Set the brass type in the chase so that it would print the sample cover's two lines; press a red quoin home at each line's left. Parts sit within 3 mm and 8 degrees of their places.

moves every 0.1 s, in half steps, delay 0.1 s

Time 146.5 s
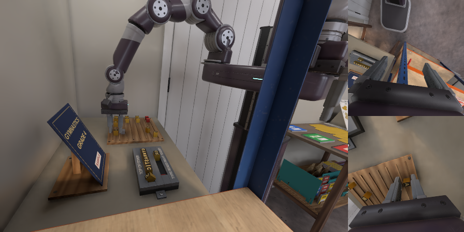C517 R443572400500600500403500478028e478456414 L564517331500600500561500421094e583395348

R502502499
hold
hold
R501498502500500500482
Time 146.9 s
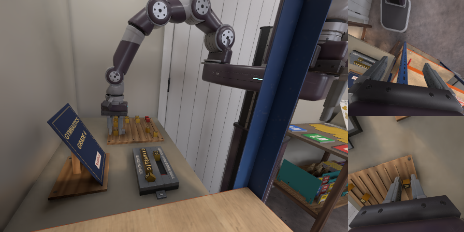C517 R443573400500600500403500478028e478457414 L564517331500600500561500421094e583395348

hold
hold
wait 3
R503486501
R503470501
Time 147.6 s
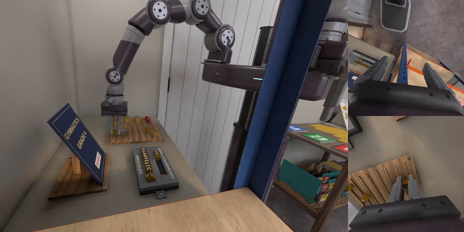C517 R443573400500600500403500478017e478457414 L565517331500600500561500421094e583395348

R503458501
R506454498
R517462486
R533476473501498497500
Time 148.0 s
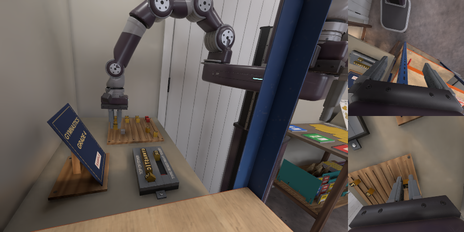C517 R444565400500600500403500478017e479450414 L564517331500600500561500421094e583395348

R551488458502496496500
R567496442502496496500
R579498435501496494500
R584498431500494493500
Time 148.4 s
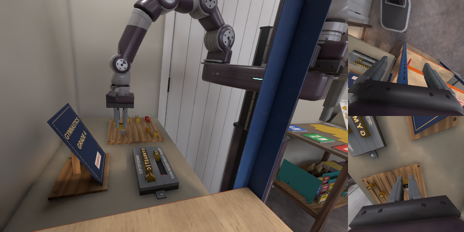C517 R454562391502600501403502476017e485445407 L564517331500600500561500421094e583395348

R584498428500494493500
R587498429503494493500
R586498430501494494500
R584498428500496493500
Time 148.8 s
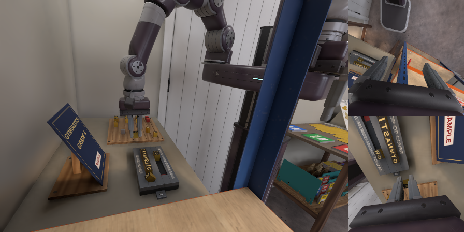C517 R472562375506600503404506471017e494444395 L565517331500600500561500421094e583395348

R578500433500496493500
R571502440500496493500
R555506456499496496500
R536510471
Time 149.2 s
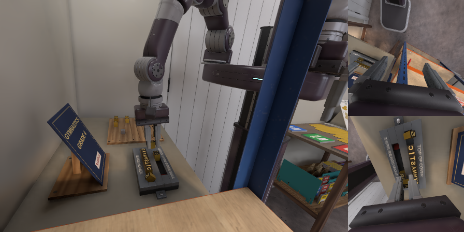C517 R490563359510599505406511468017e506446384 L565517331500600500561500421094e583395348

R517510486
R505508497499500498500
hold
hold
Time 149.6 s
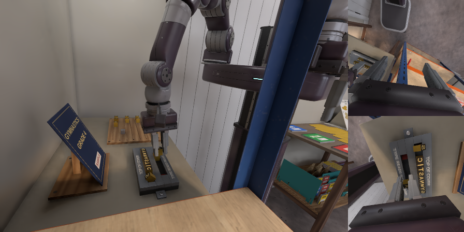C517 R494565356511599505406512467017e507448382 L565517331500600500561500421094e583395348

hold
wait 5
R499500503
R501504504
R501508504
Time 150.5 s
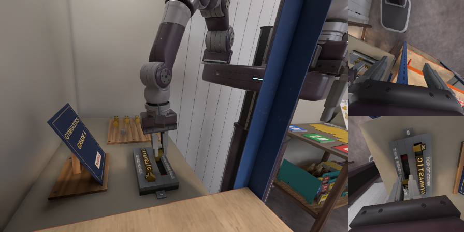C517 R494565356511599504406512467017e507448382 L565517331500600500561500421094e583395348

R501510502
R501510502
R502508503
R501506504
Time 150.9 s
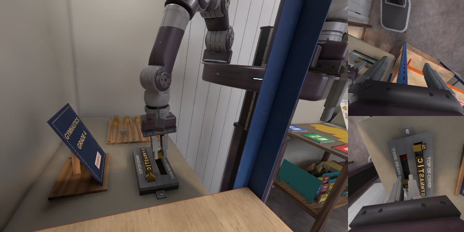C517 R494568356511599504406512467017e506450382 L565517331500600500561500421094e583395348

R499506503
R498504501
R497502499
R496500501498498501500
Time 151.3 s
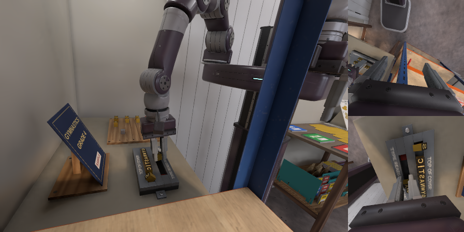C517 R493569356511599504406512467017e506452382 L565517331500600500561500421094e583395348

R496500501
R498502501497500507500
R499504503495500513500
R499506503495500513500
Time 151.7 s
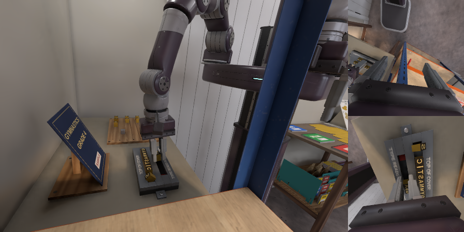C517 R493570356509599504406510467017e506452382 L565517331500600500561500421094e583395348

R499506503496500512500
R501504504497500509500
hold
R499500503
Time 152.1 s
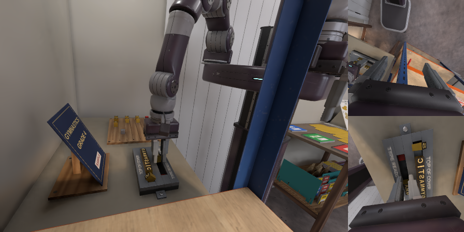C517 R493571356500600500406500467017e509451381 L565517331500600500561500421094e583395348

hold
hold
R501500502498500501510
R501500502498500501506
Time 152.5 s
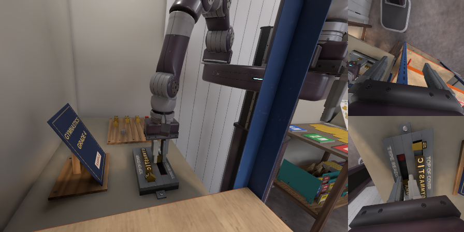C517 R493572356500600500406500466017e509451381 L565517331500600500561500421094e583395348

hold
hold
R501494502
R501484502
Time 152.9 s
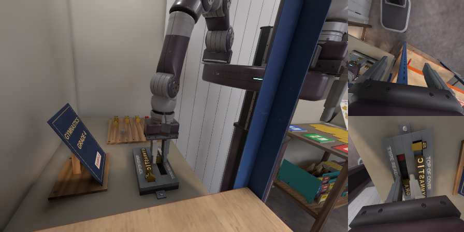C517 R493572356500600500406500466023e509451381 L565517331500600500561500421094e583395348

R499472503
R495464511
R486462519502500499505
R470474537
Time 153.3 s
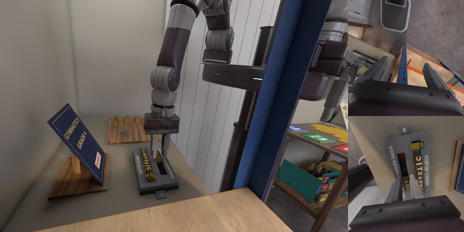C517 R492566357500600499406499466023e509446383 L565517331500600500561500421094e583395348

R450490558500500500500
R434498581
R421498594
R416500600
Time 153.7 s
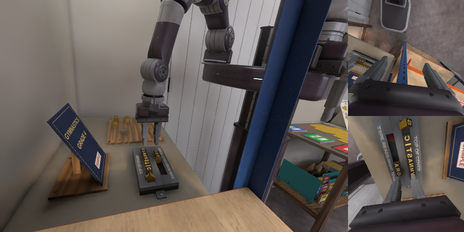C517 R482563369500600500406500466028e501442391 L565517331500600500561500421094e583395348

R414500602
R414500602
R415498599501502502500
R413498600
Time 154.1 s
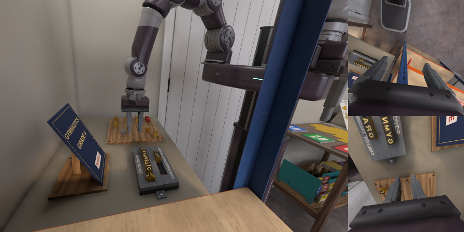C517 R463563391500600499406500466028e488443406 L565517331500600500561500421094e583395348

R416500600
R418500597
R424500588
R442504568
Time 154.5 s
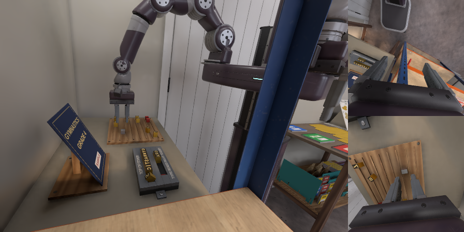C517 R445563413500600499406500467028e478446422 L564517331500600500561500421094e583395348

R462508547
R479508526501500502500
R494506509
hold
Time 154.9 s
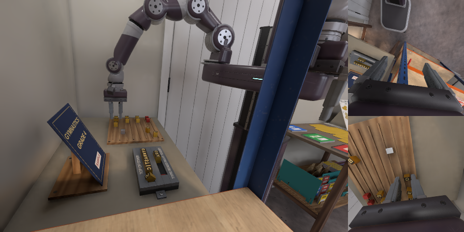C517 R435565424500600499405500467028e474450430 L564517332500600500561500421094e583395348

hold
hold
hold
hold
R503498498
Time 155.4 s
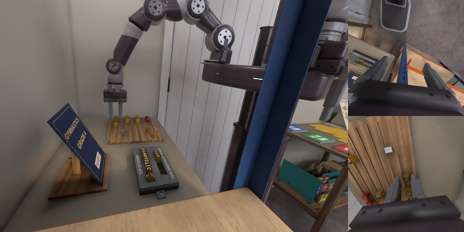C517 R435566424500600500405500467028e474451430 L564517331500600500561500421094e583395348

hold
hold
hold
R501508502
R501520502
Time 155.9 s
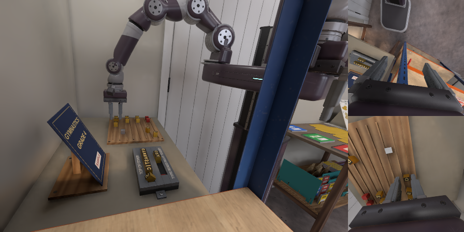C517 R435566424500600500405500467028e474451430 L564517331500600500561500421094e583395348

R503524501
R502522499500498500500
R502516499
R503512501500500500500
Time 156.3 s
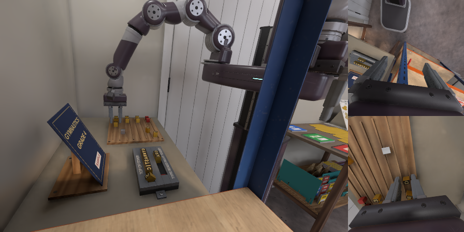C517 R435571424500600500406500467028e473455429 L564517331500600500561500421094e583395348

R503506501
R501502502
hold
R503498501
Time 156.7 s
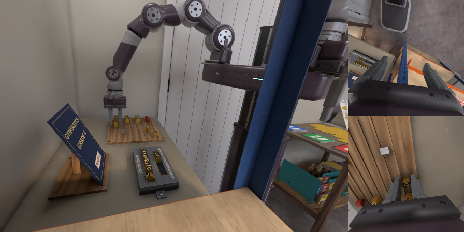C517 R435573424500600500406500467028e473457429 L564517331500600500561500421094e583395348

R503498501500500500482
hold
hold
hold
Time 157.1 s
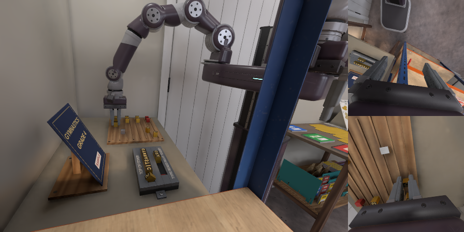C517 R435573424501600500406500467017e473457429 L564517331500600500561500421094e583395348

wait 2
R502484499
R502470499
R503460498
R507454496
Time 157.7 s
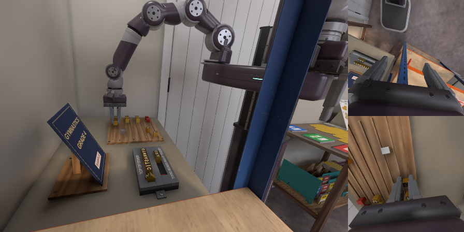C517 R435570424500600500406500467017e473455429 L564517331500600500561500421094e583395348

R518462483
R532478466
R553490443502500496500
R568494422
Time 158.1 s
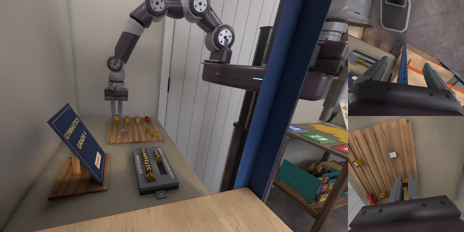C517 R440563418501600500406501467017e477446424 L564517332500600500561500421094e583395348

R578498411501500494500
R584498407501500494500
R586498403501500494500
R588498405
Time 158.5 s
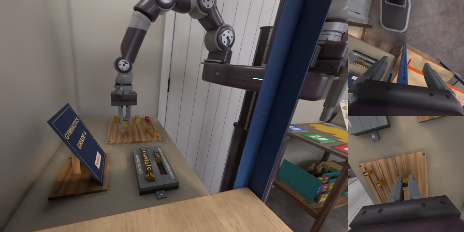C517 R454562401503600502406504467017e483444413 L564517331500600500561500421094e583395348

R585498404499500496500
R585498404500500493500
R585498404500500493500
R583498405499500496500
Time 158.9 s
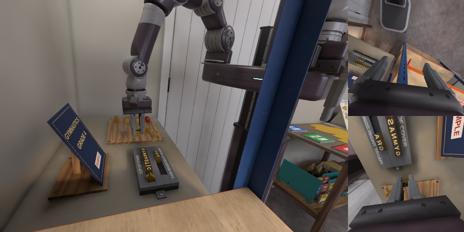C517 R473562379507600503406507467017e493443397 L565517331500600500561500421094e583395348

R579500410499500496500
R572502420500500493500
R555506439
R536510461
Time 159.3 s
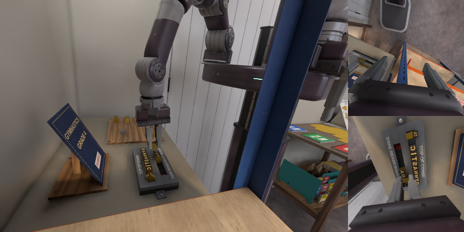C517 R490563359510599505406511467017e504445384 L565517331500600500561500421094e583395348

R517510479
R504508492
R501504502
hold
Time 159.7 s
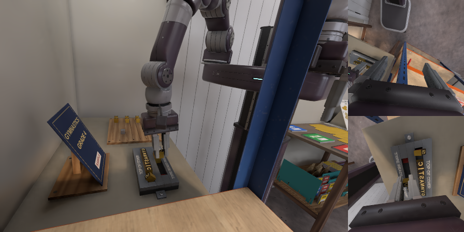C517 R495565353511599504406512467017e507448381 L565517331500600500561500421094e583395348

hold
hold
hold
R499498503
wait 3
R499502503
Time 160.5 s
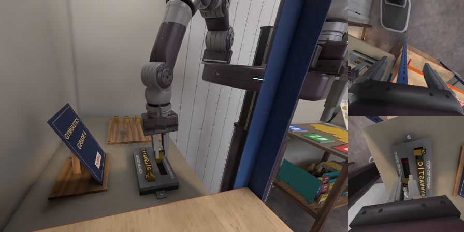C517 R495565353511599504406512467017e507448381 L565517331500600500561500421094e583395348

R501506504500498500500
R501508504
R499508503
R499508503
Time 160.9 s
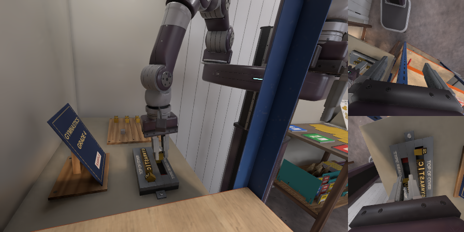C517 R494567354511599504407512466017e507450381 L565517331500600500561500421094e583395348

R501508502
R501508502
R499506503
R499504503
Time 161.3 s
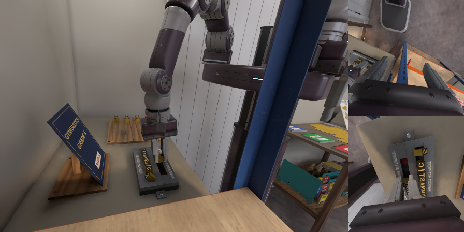C517 R494569354511599504407512466017e507452380 L565517331500600500561500421094e583395348

R498502501
R496502501
R496502501499500503500
R497502499497500507500
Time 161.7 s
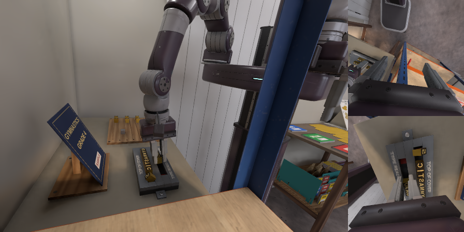C517 R494570354511599504407512466017e506453380 L565517331500600500561500421094e583395348

R498502501496500512500
R499506503495500513500
R499506503495500513500
R499502503495498511500
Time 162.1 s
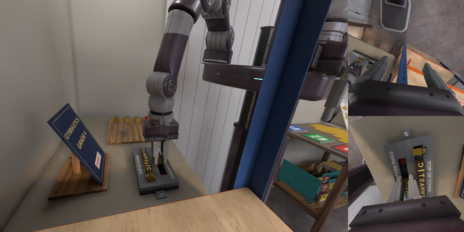C517 R494571354503600501406504467017e508452380 L565517331500600500561500421094e583395348

R499500503
R499500503
R499500503
hold
hold
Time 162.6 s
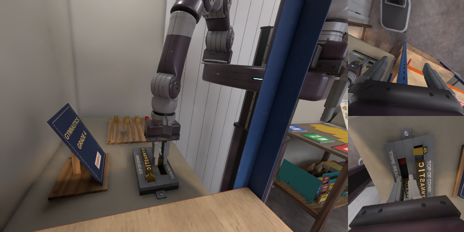C517 R494572354500600500406500466017e509452380 L565517331500600500561500421094e583395348

R499498503500500500510
R499498503500500500506
hold
hold
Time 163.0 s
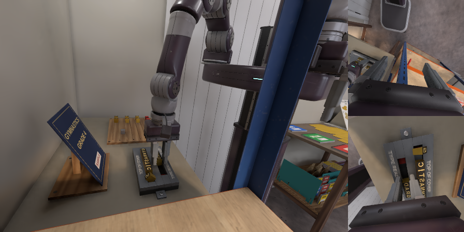C517 R494572354500600500406500466023e509452380 L565517331500600500561500421094e583395348

R501492502
R501478502
R499466506
R496460512500502500500
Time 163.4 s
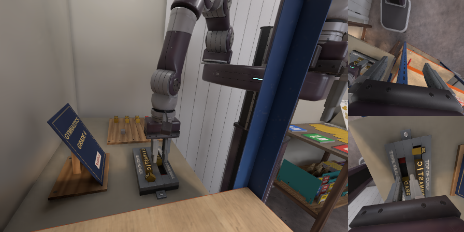C517 R494569354500600500406500466023e509450380 L565517331500600500561500421094e583395348

R484464523500504500505
R469480543500506500500
R453494563500510500500
R439498578500512500500
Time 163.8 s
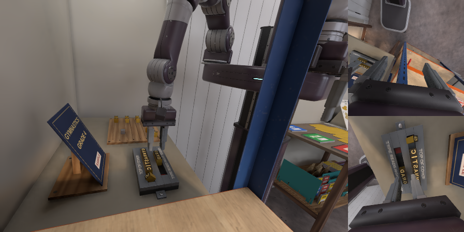C517 R488563361500600499405500469028e507443385 L565517331500600500561500421094e583395348

R432498589502512499500
R429498594502512499500
R429500591501514502500
R430500593501514502500
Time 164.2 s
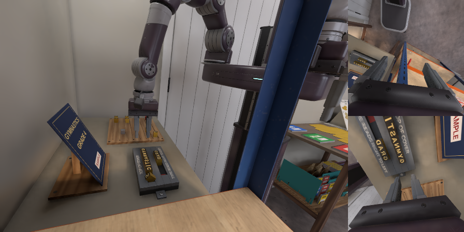C517 R473563381501600499402501479028e495442396 L565517331500600500561500421094e583395348

R430498593501514502500
R429498591501514502500
R429500591503512501500
R429500591503512501500
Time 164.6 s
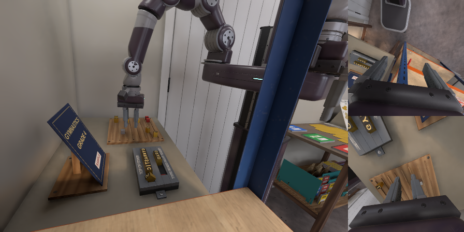C517 R458563401501600499401500489028e485442411 L565517331500600500561500421094e583395348

R429500591501514502500
R427498593501514502500
R431498590503514501500
R435498585501512502500
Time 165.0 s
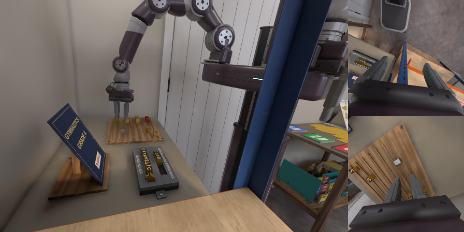C517 R442563421501600499400501499028e477445426 L564517331500600500561500421094e583395348

R443502573501510502500
R458506555501508502500
R473508535
R488508515502502503500
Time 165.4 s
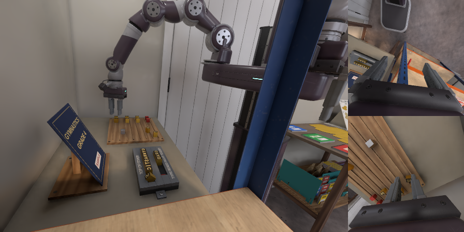C517 R431564435501600499400501506028e472450437 L564517332500600500561500421094e583395348

R498504504
hold
R503498501500500500500
hold
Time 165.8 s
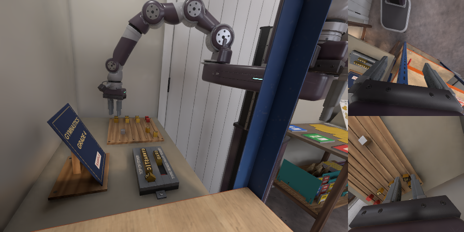C517 R430565437500600500400500507028e472452438 L564517331500600500561500421094e583395348

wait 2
R502498499
R503496498
R503496498
hold
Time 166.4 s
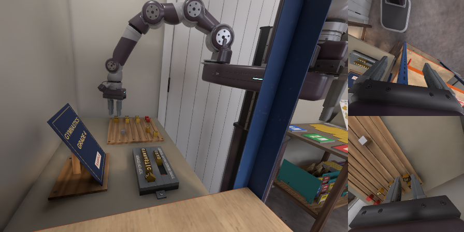C517 R430565436500600500400500507028e472452438 L564517331500600500561500421094e583395348

hold
R503510501
R504520502502500499500
R504524502
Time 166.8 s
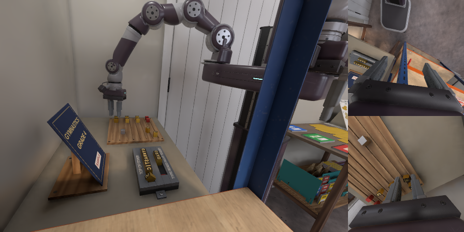C517 R430567436500600500400500507028e472453438 L564517331500600500561500421094e583395348

R503524501
R503520501
R502512499
R503506501
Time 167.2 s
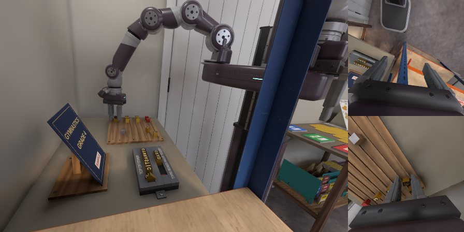C517 R430572437501600500400501507028e471458438 L564517331500600500561500421094e583395348

R503502501
hold
hold
R502496499501500502482
hold
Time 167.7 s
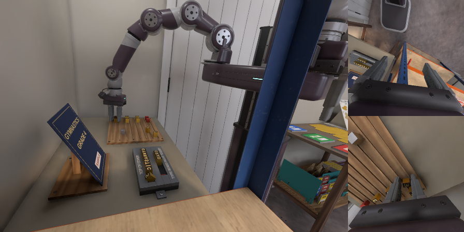C517 R430573437501600500400501507028e470459438 L564517331500600500561500421094e583395348

hold
R503498501
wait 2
R502484499
R502470499
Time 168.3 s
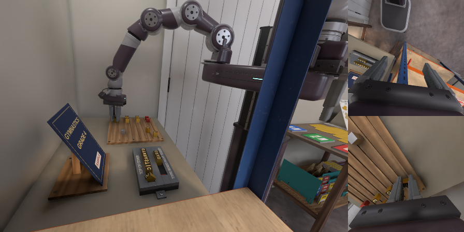C517 R430573437500600501400500507017e471459438 L564517331500600500561500421094e583395348

R503458498
R507452496
R517462482499498498500
R531476464501496497500
